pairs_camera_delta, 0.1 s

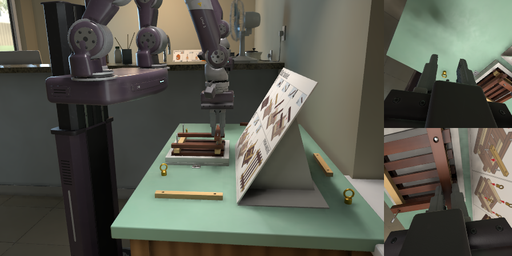R 79 11 976, 3 97 24, 99 0 -13, 15. L 114 -150 1249, 1 97 25, 32 23 -92, 36. Base. Camera 338, -2 -97 -25

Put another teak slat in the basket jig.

R: position x=+0 y=+5 z=+2 grip=-15 | L: position x=+0 y=+0 z=+0 rotation rx=+0.1 ry=+0.0 rz=+0.0 | base forward=+0 left=+0 turn_left=+0.0
